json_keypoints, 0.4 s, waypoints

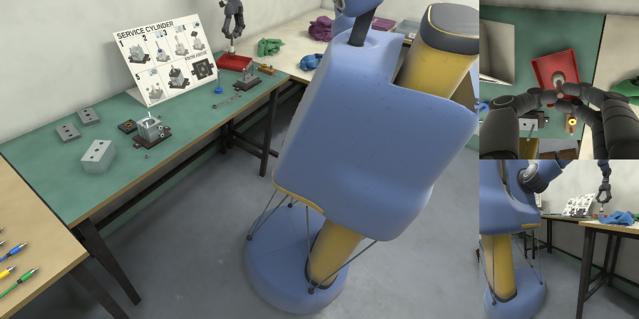R 690 -463 947, 1 0 -100, -15 -99 0, 0, tips 0 -13 159, 15 13 161, -15 3 157. Base. Camera -19 752 1420, 33 -64 -69, -87 -49 4
{"arm": {"points": [689.3, -462.9, 1066.5, 691.5, -452.9, 946.5, 688.6, -472.7, 946.5], "thumb": [0.0, -13.2, 159.1], "index": [15.2, 13.0, 161.5], "middle": [-15.2, 2.7, 157.4]}, "base": [0.0, 0.0, 0.000]}

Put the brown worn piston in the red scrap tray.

{"arm": {"points": [688.7, -463.4, 1041.9, 691.0, -453.4, 921.9, 688.0, -473.1, 921.8], "thumb": [0.0, -6.6, 155.4], "index": [15.2, 0.2, 153.5], "middle": [-15.2, 3.3, 157.4]}}
